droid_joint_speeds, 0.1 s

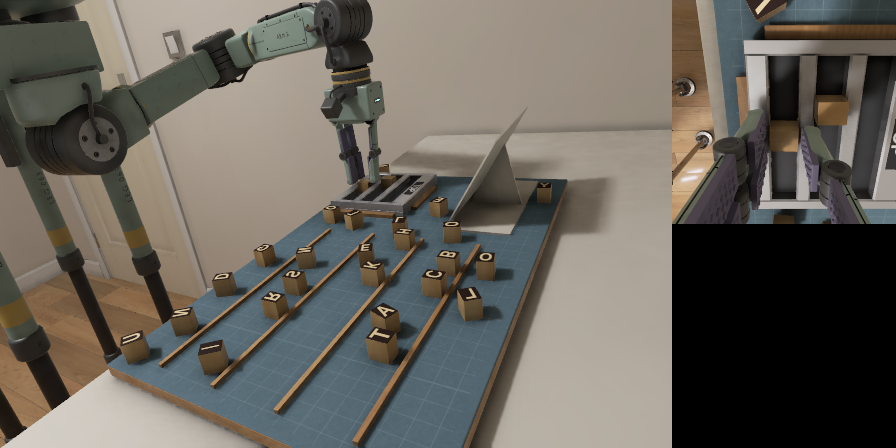R joints -85 102 82 112 -105 -92 -107, 625 208 63, 0 -1 -100, 98 -18 0, 25. Torso joints 583. Base. Camera 893 -506 295, -40 83 -39, 92 36 -16

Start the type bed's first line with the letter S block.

[0.00, 0.07, -0.12, -0.05, -0.11, -0.10, 0.02, 0.70, 0.001, 0.000, 0.000, 0.00]
